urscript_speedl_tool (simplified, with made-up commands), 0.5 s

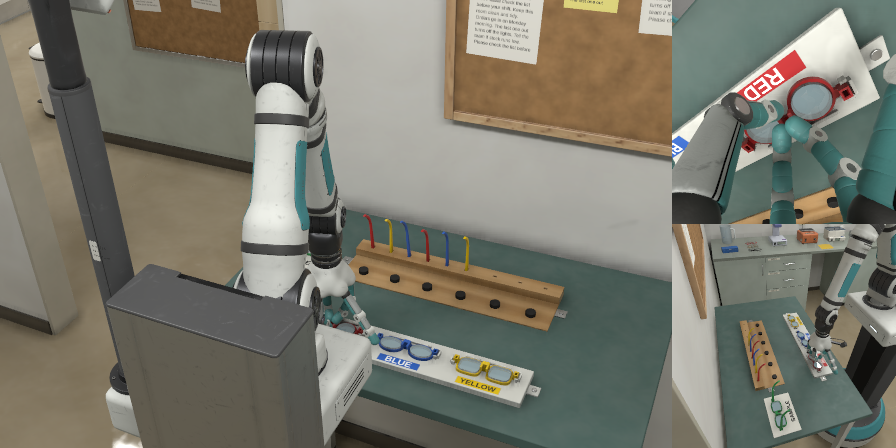R -65 1105 1329, 0 100 0, 45 -1 90, 5, tips 0 -14 146, 112 -37 129, 6 6 143, -7 6 143, -113 -37 129. Base. Camera 1146, -3 55 84, 100 5 0

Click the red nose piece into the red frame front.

speedl(in_tool([0.001, 0.002, -0.029, 0.00, 0.00, 0.00]), a=5)
rq_move(198)
set_thumb([0.000, -0.012, 0.000])
set_index([0.000, 0.000, 0.000])
set_middle([0.014, 0.025, 0.005])
set_ring([-0.015, 0.028, 0.006])
set_little([0.000, 0.000, 0.000])
set_base([0.000, 0.000, 0.000])
